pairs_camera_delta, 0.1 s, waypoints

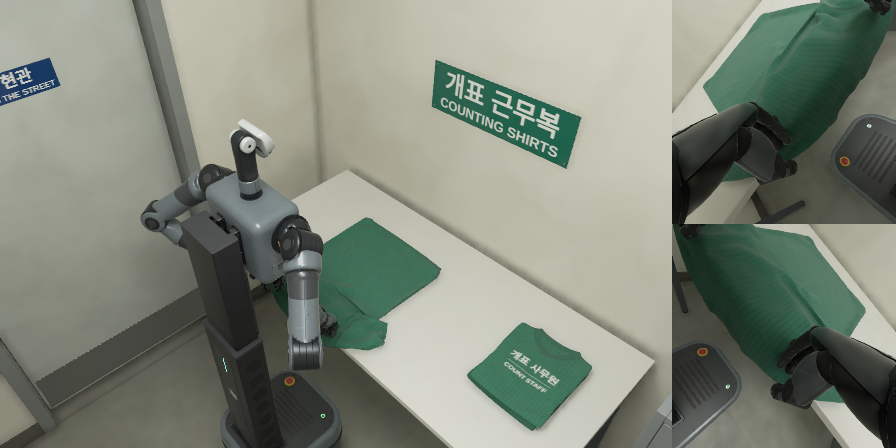R -51 408 2030, -6 85 52, 49 -43 76, 24, tips 17 27 123, 25 67 124, 6 67 124, -14 68 121. L -256 256 2216, -13 79 60, -92 13 -36, 24, tips 17 -26 124, 25 -67 124, 6 -67 124, -14 -67 121. Base. Camera 1668, -4 -75 -65

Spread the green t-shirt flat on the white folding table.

R: position x=+0 y=+0 z=+0 rotation rx=+0.2 ry=+0.1 rz=-0.1 grip=+5 thumb thumb_x=+0 thumb_y=-3 thumb_z=+0 index index_x=+0 index_y=+3 index_z=+0 middle middle_x=+0 middle_y=+2 middle_z=+0 ring ring_x=+0 ring_y=+2 ring_z=+0 | L: position x=+0 y=+0 z=+0 rotation rx=+0.2 ry=+0.5 rz=-0.6 grip=+4 thumb thumb_x=+0 thumb_y=+2 thumb_z=+0 index index_x=+0 index_y=-2 index_z=+0 middle middle_x=+0 middle_y=-2 middle_z=+0 ring ring_x=+0 ring_y=-2 ring_z=+0 | base forward=+0 left=+0 turn_left=+0.0
